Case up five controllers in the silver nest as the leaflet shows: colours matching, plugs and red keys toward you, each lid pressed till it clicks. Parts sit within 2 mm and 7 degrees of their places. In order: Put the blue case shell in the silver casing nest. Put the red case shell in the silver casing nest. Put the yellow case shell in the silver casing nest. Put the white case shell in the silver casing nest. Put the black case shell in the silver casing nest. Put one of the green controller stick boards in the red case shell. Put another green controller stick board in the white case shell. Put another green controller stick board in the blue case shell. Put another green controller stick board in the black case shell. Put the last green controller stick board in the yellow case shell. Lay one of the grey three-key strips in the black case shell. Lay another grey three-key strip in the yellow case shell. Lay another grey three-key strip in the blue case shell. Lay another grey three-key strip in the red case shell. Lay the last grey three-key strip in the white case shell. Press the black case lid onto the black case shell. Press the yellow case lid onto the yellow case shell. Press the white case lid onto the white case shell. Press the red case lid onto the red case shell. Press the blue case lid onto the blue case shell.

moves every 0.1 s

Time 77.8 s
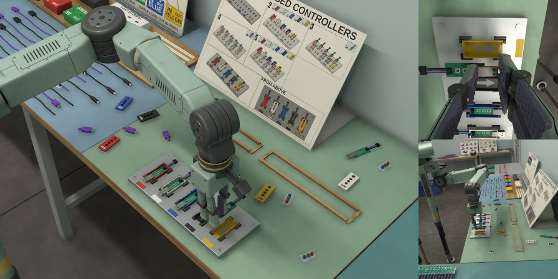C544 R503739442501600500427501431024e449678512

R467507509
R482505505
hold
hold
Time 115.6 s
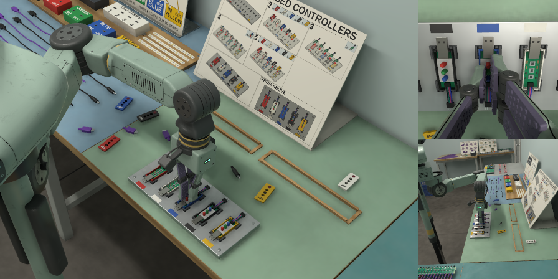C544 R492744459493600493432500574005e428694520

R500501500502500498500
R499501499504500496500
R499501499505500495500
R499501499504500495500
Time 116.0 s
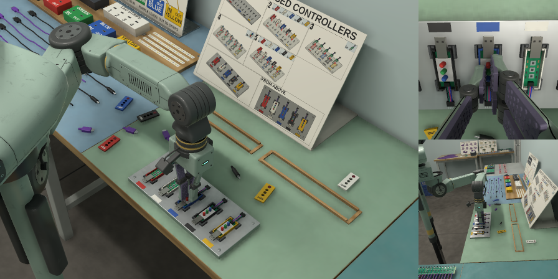C544 R492744459497600498432500574005e427693521

hold
R500500500501500499510
R501500500501500500506
hold
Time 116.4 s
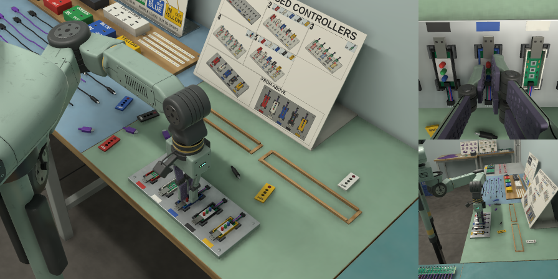C544 R492744459500600500433500574008e427692521

hold
hold
hold
R500496500
R499491501
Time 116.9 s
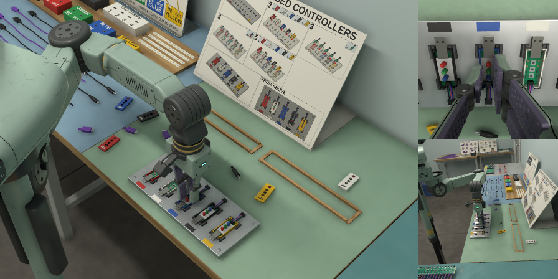C544 R492743458500600500433500574012e427692521

R497485504500498500500
R493483508500495500506
R483488519500490500500e471500503
R472495532500485500500e448493502
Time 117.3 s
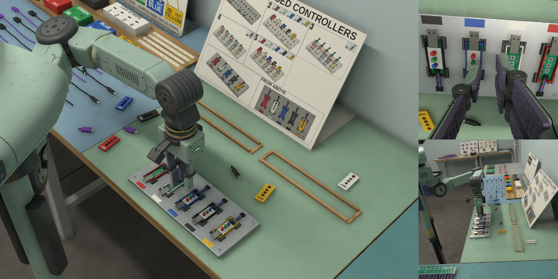C544 R487738464500600500425500566018e421689521

R463499543499479500500e426486498
R457499549500476500500
R455500550500475500500
R454500552500474501500
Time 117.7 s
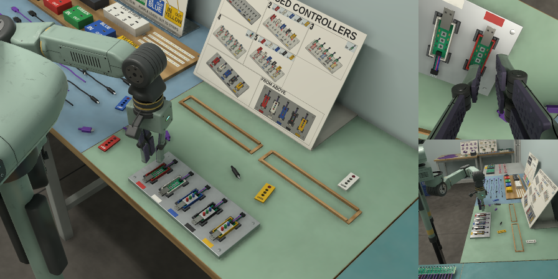C544 R469737485501600500407501537018e388687518

R456500551500474501500
R456500551501474501500
R455500552501474501500
R455500551500475500500
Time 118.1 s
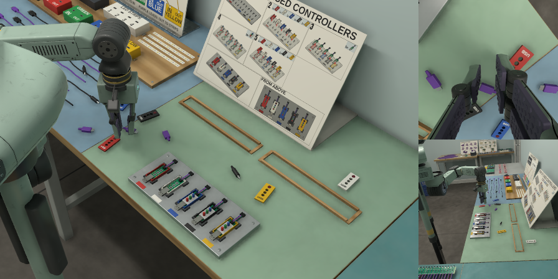C544 R450737507500600500400500499018e363689506

R455500551500475500500
R455500552501475501500
R455500553501474501500
R455500552501474501500
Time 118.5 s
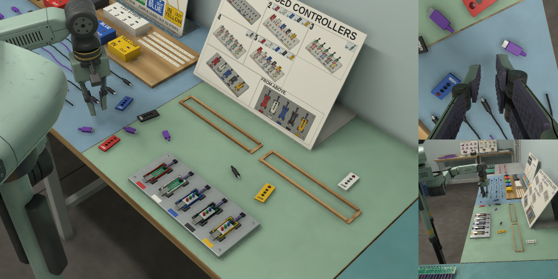C544 R431737528501600499407500462018e349690495

R455500552501474501500
R457501551501475501500e494502493
R456502552501474500500
R457504551501475500500
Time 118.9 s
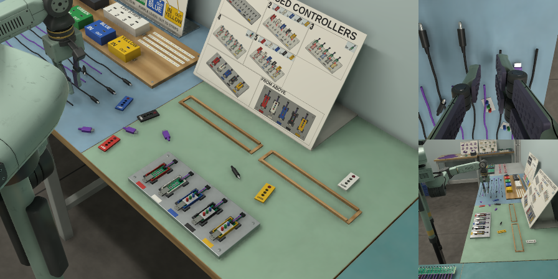C544 R412738550501600500428500431018e345691490

R461508546501478501500
R468513539501481501500
R479513527501487501500
R490508514501494500500
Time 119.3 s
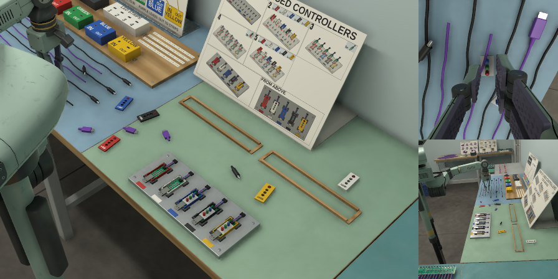C544 R399743564500600499446500416018e346692492

R497503505501498500500
hold
hold
hold
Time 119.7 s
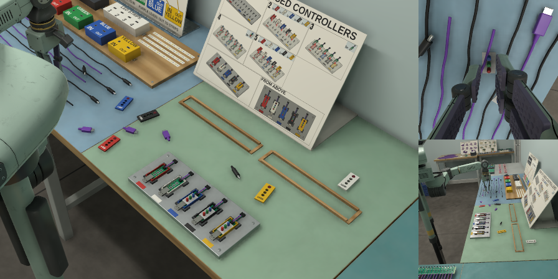C544 R399743565500600500447500415018e346692492

hold
R501502500
R501505500
R501509500
R501512500
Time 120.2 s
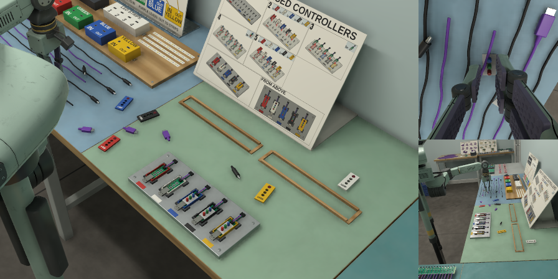C544 R399744565500600500447500415018e347693492

R500511499
R500508499500500500482
hold
hold
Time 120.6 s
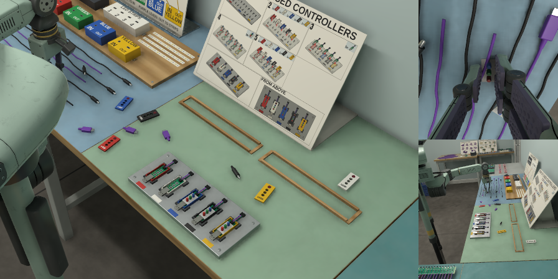C544 R399748564500600500447500415013e346695491

hold
hold
hold
hold
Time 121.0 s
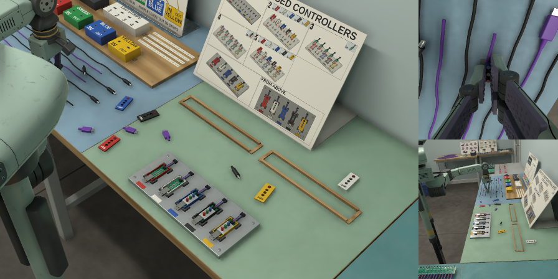C544 R399748564500600500447500415005e346695491

hold
R500499500
R500494500
R500486500
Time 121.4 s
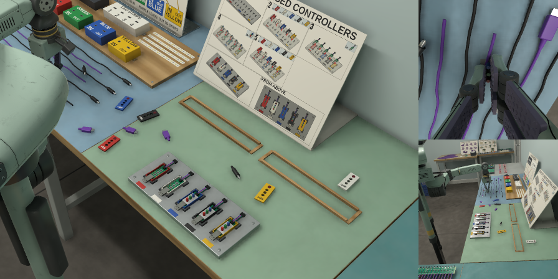C544 R399747564500600500447500415005e346694491

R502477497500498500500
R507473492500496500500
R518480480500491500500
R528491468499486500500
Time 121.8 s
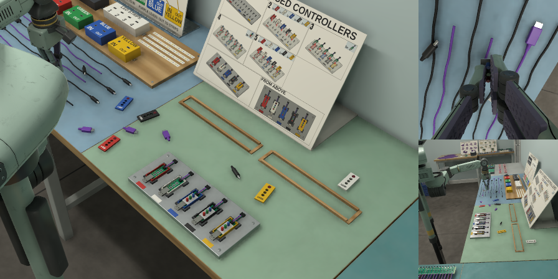C544 R403738560500600501453501412005e346689491

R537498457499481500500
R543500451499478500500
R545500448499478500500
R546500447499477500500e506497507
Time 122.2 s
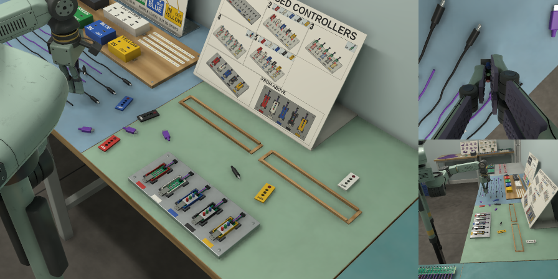C544 R417737544500600501477501403005e346687490

R546501447499477499500e510498511
R545501448499477499500e515495515
R546500447499477499500
R546500448499477499500
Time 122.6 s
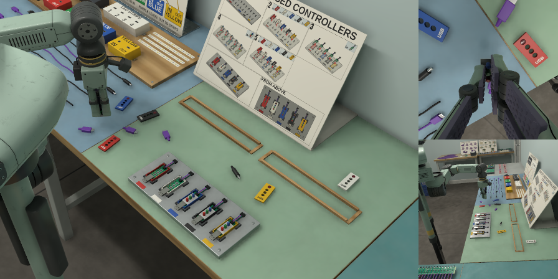C544 R439737519499600501514501401005e352684496

R547500447499476499500
R546500447499477500500
R546501447499477499500
R545503448500477499500
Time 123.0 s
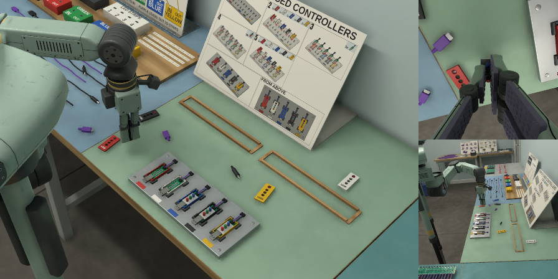C544 R458737497499600501546501411005e369677508

R541505452499479499500
R535506460499483499500e552491518
R524505473499488499500
R513503486499494499500
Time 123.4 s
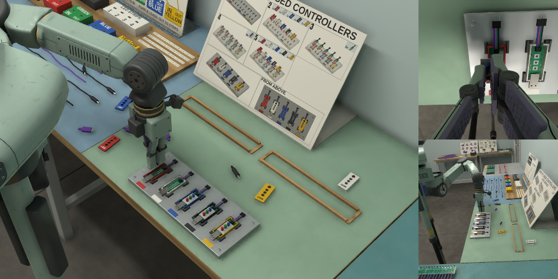C544 R472740480499600500567501426005e389671515

R505501495500498499500
R502500499500499500500
hold
R500500500
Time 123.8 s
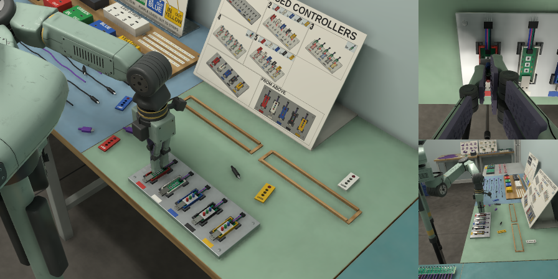C544 R473740479500600500569500427005e391671516

hold
R500501500498500501500
R501503501497501503500
R501507501496501505500
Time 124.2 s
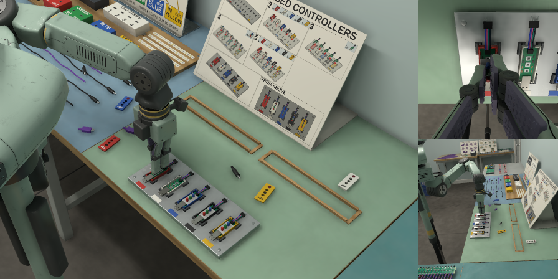C544 R473741479497600497568500427005e392672516

R500510501495500505500
R500508501497500503500
R500504500
R501502500500500500500
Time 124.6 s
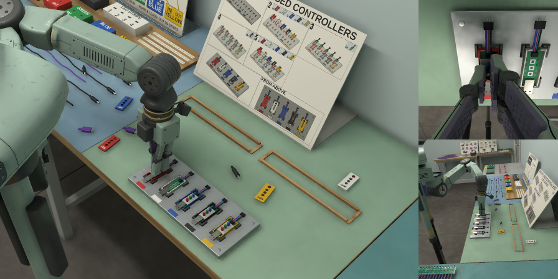C544 R473744479493600494568500427005e395674517

hold
R500501500502500498500
R500501500504500496500
R499501499505500495500
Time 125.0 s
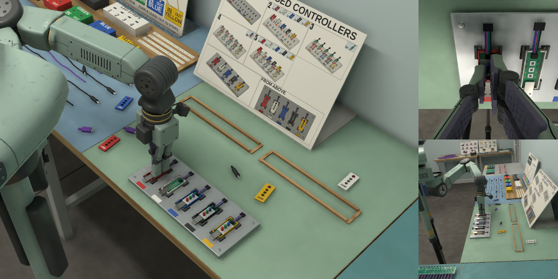C544 R474744479497600497568500427005e394673517

R499501499504500495500
R499501499502500497500
R499500500501500499510
R500500500500500500506
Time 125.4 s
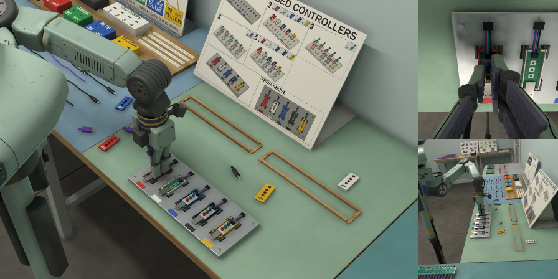C544 R473744479500600500568500427010e391673516

R500500500500500500500
hold
hold
hold
R500496500
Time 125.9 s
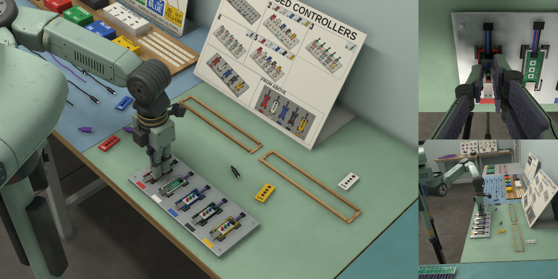C544 R473744479500600500568500427012e391673516

R499491500
R497485503
R493483508500501500506
R481488519500503500500
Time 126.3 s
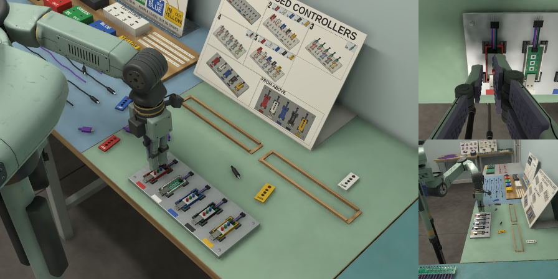C544 R471738481501600500567500426015e388671515

R469495530500504500500
R459499540500505500500
R454500545500506500500e441517471
R451500547500506501500e446520469
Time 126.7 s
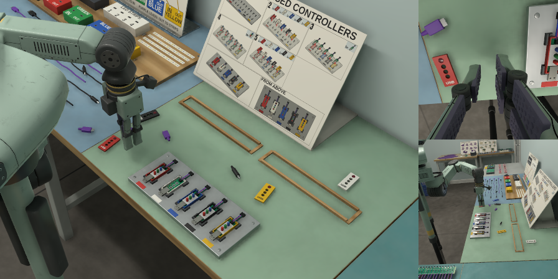C544 R453737498501600500561499421018e365676505

R450500549500506501500e452516467
R451500549501506501500e461511468
R452501548501507501500e468510471
R450501549501507501500e475509474
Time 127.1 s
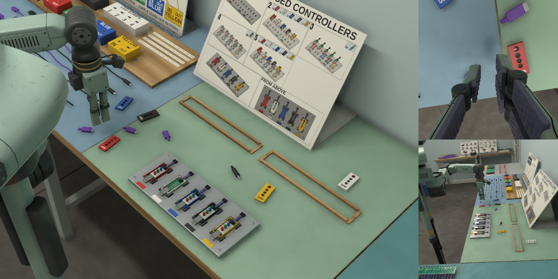C544 R432737519501600500553499415018e348682492

R451500549500506501500e480510479
R452500549501506501500e486508484
R450500550501506501500
R451500549501506501500
